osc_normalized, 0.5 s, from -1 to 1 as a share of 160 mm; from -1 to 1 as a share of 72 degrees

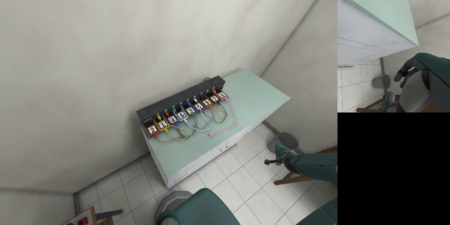R 608 102 53, 22 -29 -93, 80 60 0, 15, tips 17 26 106, 17 69 107, 6 44 74. Base. Head 60 55. Camera -21 235 784, 29 50 -82, 87 -50 0

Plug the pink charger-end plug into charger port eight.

[0.000, 0.000, 0.000, 0.000, 0.000, 0.000, 0.68, 0.000, 0.000, 0.000, 0.000, 0.000, 0.000, 0.000, 0.000, 0.000, -0.613, 0.001, -0.001, 0.000, 0.000]
